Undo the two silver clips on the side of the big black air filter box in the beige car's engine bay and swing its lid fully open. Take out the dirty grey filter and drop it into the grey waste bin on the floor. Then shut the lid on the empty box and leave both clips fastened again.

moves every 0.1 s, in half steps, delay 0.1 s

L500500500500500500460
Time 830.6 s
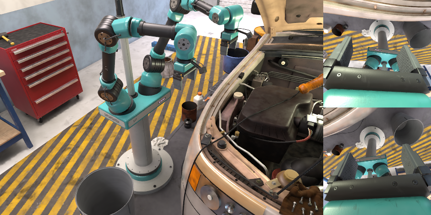C537 R521641481501600500437500422094 L586641563499600499436499423094

R498500496 L498504492498498499460
R497500491 L498508477497492501460
R490500479 L498518456494484501460
R485500468 L496530430490476501463
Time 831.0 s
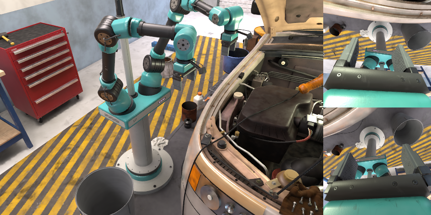C537 R520641479501600500437500422094 L586643557499600497442497419063

R478500454 L494538412486472500500
R473500443 L495540403486468500500
R469500438 L495540403486466500500
R469500438 L494540400486468500500
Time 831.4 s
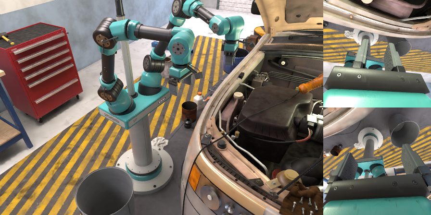C537 R515640469501600500437501422094 L584651540501599488460490409035

R471500440 L495540403484468499500
R470500437 L493540402484466499500
R468500436 L496540401484466499500
R468500436 L496540401486468500500
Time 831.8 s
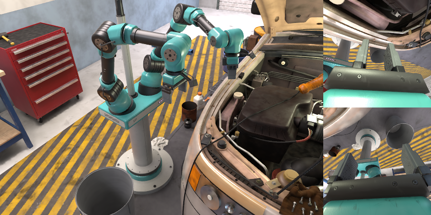C537 R507640453501600500437501422094 L583661515506597477487478403035

R470498437 L495540403486468500500
R469500438 L495540403484468499500
R469500438 L496540401483466501500
R469500438 L496540401484466502500
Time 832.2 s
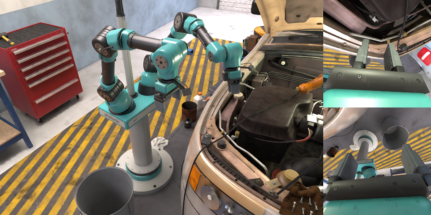C537 R501640441501600500437500422094 L582668496512595470508469405035

R473500443 L497538407486468500500
R477500451 L498538410487470498500
R484500466500500500500 L497530428488476499500
R490502479 L497520450491484499500
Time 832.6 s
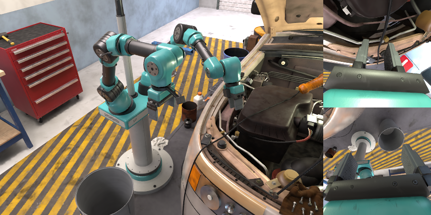C537 R495640429501600500437501422094 L581678474519591464532459414035

R494498491 L499508476494490498500
hold
R500500500
hold
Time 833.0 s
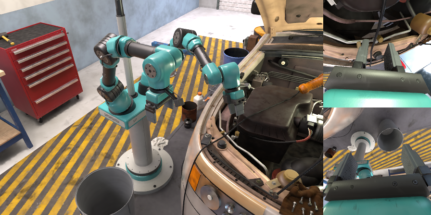C537 R494640428501600500437500422094 L581679471522590462535457417035

L500500500500500500490
L501504498
L503512495
L507524490
L510536485
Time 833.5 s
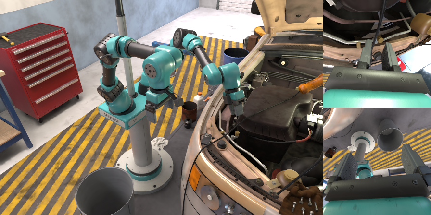C537 R494640428501600500437500422094 L581680471522590462535457417025

L509544482
L511546481
L508540484
L507526490
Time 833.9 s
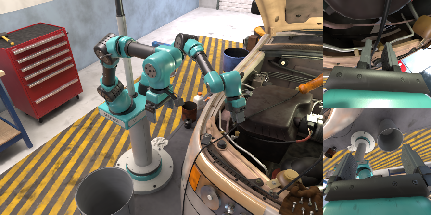C537 R494640428501600500437500422094 L584690466521590462535457417025

L503512495
L501504498
L500500500500500500482
hold
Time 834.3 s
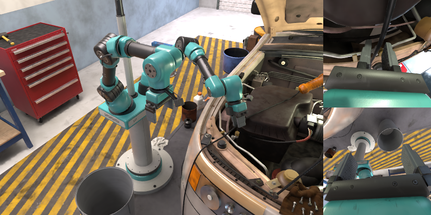C537 R494640428501600500437500422094 L584693465522590462535457417024

L500500500
hold
hold
hold
L494490501500502500497
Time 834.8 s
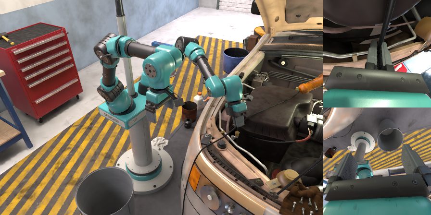C537 R494640428501600500437500422094 L584693465522590462535457417006

L486476503503502499500
L474454507506504499500
L463438512506506499506
L456434523506508499500
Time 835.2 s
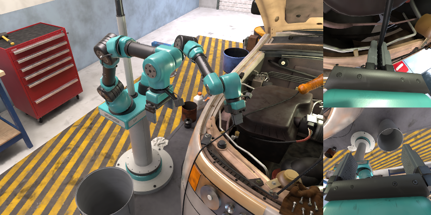C537 R494640428501600500437500422094 L581687466521591464534458416006

L454442537508508498500
L449452555511512498500
L443466570514514497500
L443474582516516498500
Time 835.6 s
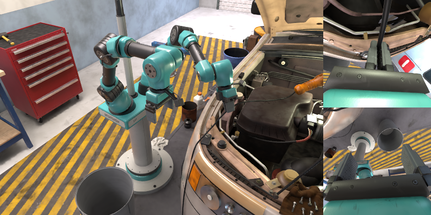C537 R494640428501600500437500422094 L569674476520593468525464410006

L443480592517518499500
L453484596517518497500
L459488598517516497500
L470490603518516498500
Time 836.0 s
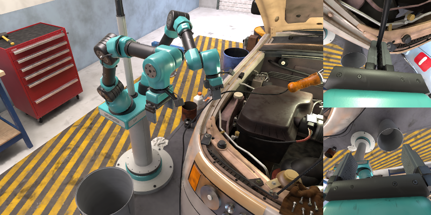C537 R494640428501600500437500422094 L559670494519595476514473405006

L481494608518516498500
L490496609516518498500
L496498610516518498500
L499500613517516497500
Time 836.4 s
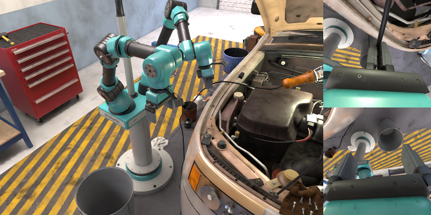C537 R494640428501600500437500422094 L554668520519597486499486401006

L502500612517516497500
L509500609514518497500
L516500607511518498500
L527500604507518497500
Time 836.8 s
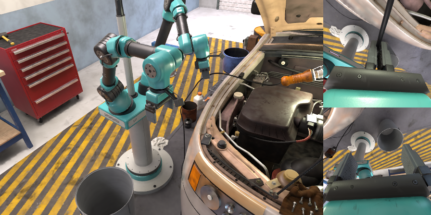C537 R494640428501600500437500422094 L555669542520598493487496401006

L534500604504520498500
L540502602502520497500
L544502599501520496500
L544502597499520497500
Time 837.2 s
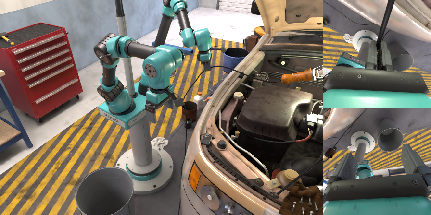C537 R494640428501600500437500422094 L562669565521597493472499404006

L544502599499522497500
L548504594501520496500
L553506590501518496500
L559510580499518497500
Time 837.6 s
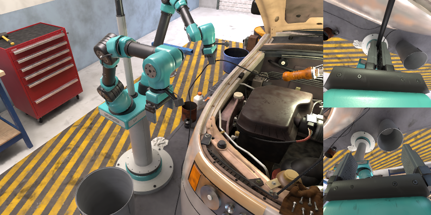C537 R494640428501600500437500422094 L572670586522597489457499410006

L562516573498516496500
L567520566499514494500
L572522562499514494500
L573524556499514494500
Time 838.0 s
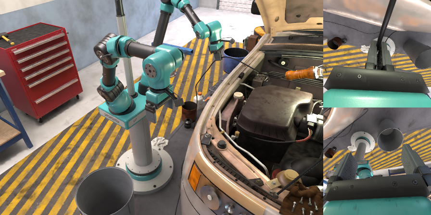C537 R494640428501600500437500422094 L588674605524596484445499417006

L569524548498512496500
L563528535498510496500
L556530521496506495500
L546532507496504495500
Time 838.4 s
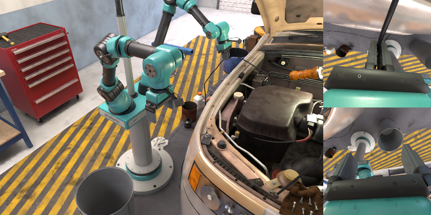C537 R494640428501600500437500422094 L603680614525595479437500422006

L538530497498504496500
L526522493499502497500
L516514494
L507506497
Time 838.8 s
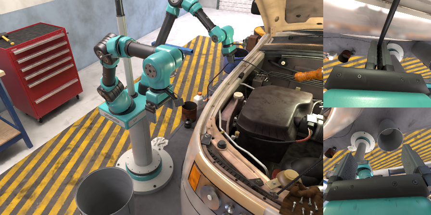C537 R494640428501600500437500422094 L610686614527594477436500423006

hold
hold
hold
hold
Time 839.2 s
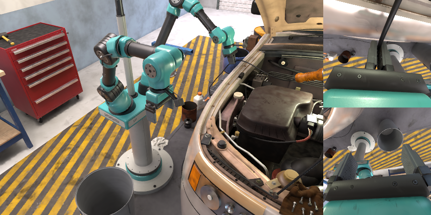C537 R494640428501600500437500422094 L611686613527594477436500423006

L500500500500500500522
hold
hold
hold
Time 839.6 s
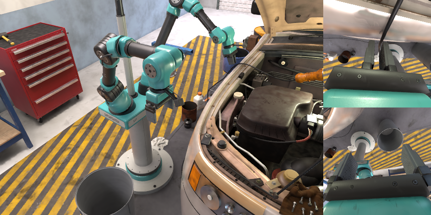C537 R494640428501600500437500422094 L611686614527593477436500423023

hold
L497492501
L496480502
L494460501
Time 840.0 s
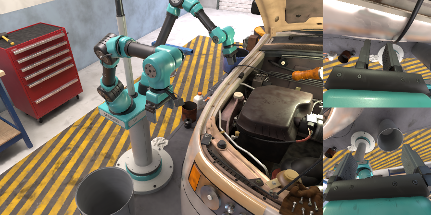C537 R494640428501600500437500422094 L610685614527593477436500423028

L490440501
L488432489
L488440475500498500500
L489458452502496501500
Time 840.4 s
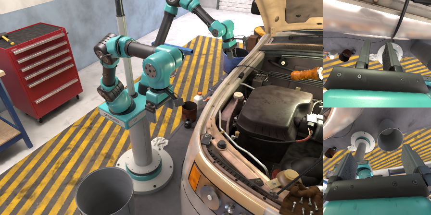C537 R494640428501600500437500422094 L608674613527593477436500423028

L488476427502494504500
L490490407502492504500
L491496402502490504500
L491502398502490504500
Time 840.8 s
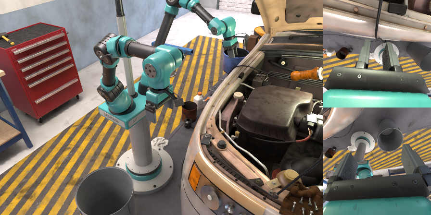C537 R494640428501600500437500422094 L606667598526594480440500420028

L492502396501492503500
L492506396501492503500
L496508398502492504500
L498514398502494504500
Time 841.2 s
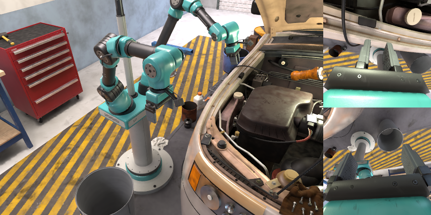C537 R494640428501600500437500422094 L604668572525595484446500416028

L501520397502494501500
L506524398502494501500
L507526399501494503500
L506532408
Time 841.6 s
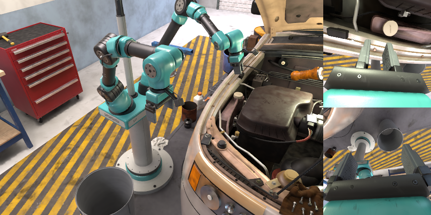C537 R494640428501600500437500422094 L604672550524596487450500413028

L505536417499496502500
L504544433500496500500
L502552451500498500500
L499556468
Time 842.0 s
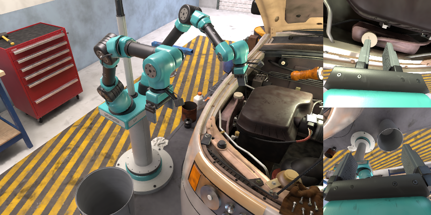C537 R494640428501600500437500422094 L605681533523597488453500412028

L498556484
L497548491
L497532493
L499516497
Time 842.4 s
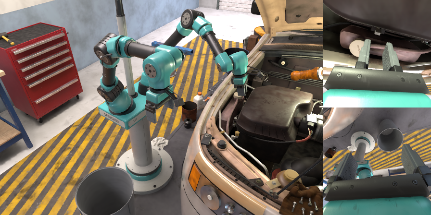C537 R494640428501600500437500422094 L605692529523597488453500412028

hold
hold
L503502499500500500497
L504508498500500500497
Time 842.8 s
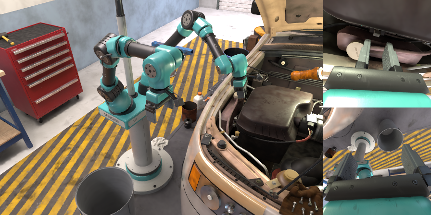C537 R494640428501600500437500422094 L605694529523597488453500412028

L507516497
L508522498
L509526497
L508524496
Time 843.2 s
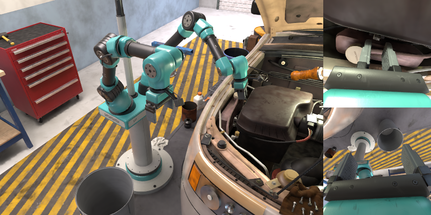C537 R494640428501600500437500422094 L606697528523597488453500412025

L508518496
L505510496
L501506498
hold
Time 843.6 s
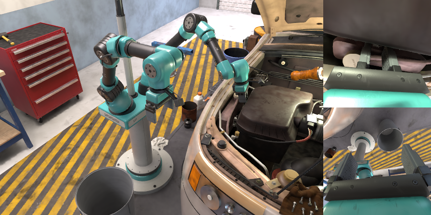C537 R494640428501600500437500422094 L608701527523597488453500412025

hold
L500500500500500500475
hold
hold
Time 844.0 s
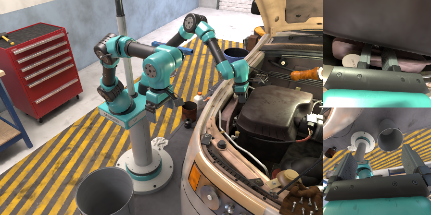C537 R494640428501600500437500422094 L608701528523597488453500412020

hold
R500500500 L499500497
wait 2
L497500498500496500500
L493500500500490500500
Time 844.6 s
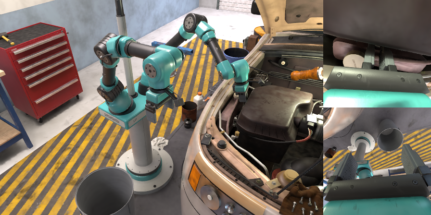C537 R494640428501600500437500422094 L608701528523597487453499412013

L487500501503482499500
L483500503503474499500
L481500504503472499500
L479500506506472499500
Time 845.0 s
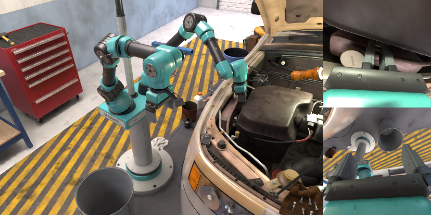C537 R494640428501600500437500422094 L606701529524596489466497406014

L482500505507478500500
L486500503507486500500
hold
R498500499
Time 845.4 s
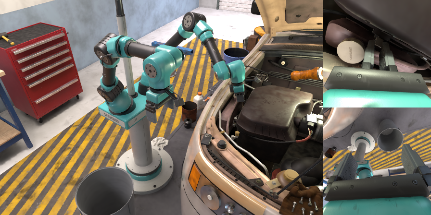C537 R494640428501600500437500422094 L604701529526596492479498402015

L493498500
hold
L500500500500500500500
R500500500
hold
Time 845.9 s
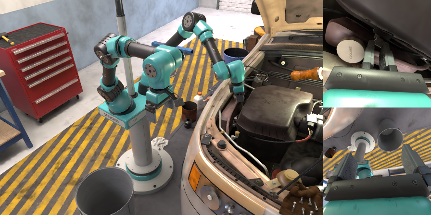C537 R494640428501600500437500422094 L604701529525596491478496402015

hold
R500500500 L500500500500500500500
hold
hold
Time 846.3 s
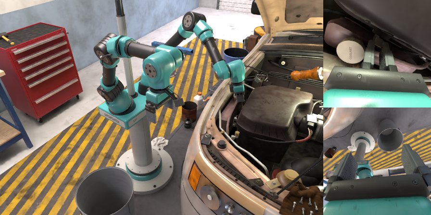C537 R494640428501600500437500422094 L604701529525596490478495403014

hold
L500500500503498499510
L500500500503498499504
hold
L497500501503500499500
